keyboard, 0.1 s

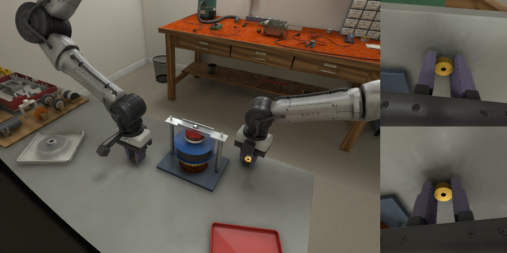R -159 508 509, 0 100 0, -89 0 46, 23. L 198 510 504, 0 100 0, 83 0 -56, 23. Base. Camera 531, 1 61 79, 100 -2 0

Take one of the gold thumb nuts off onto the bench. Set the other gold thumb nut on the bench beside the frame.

R> f1 z17 L> f2 z17
